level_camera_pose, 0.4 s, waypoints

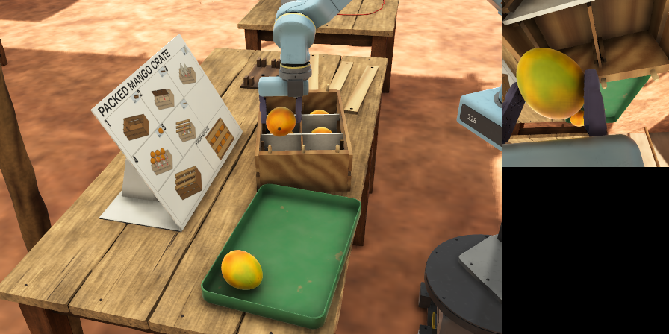R 73 556 1059, 0 99 -12, 100 -1 -6, 64. Camera 708, -2 54 84, 100 4 0
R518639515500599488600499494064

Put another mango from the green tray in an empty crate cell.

R518648515500599488600499494063
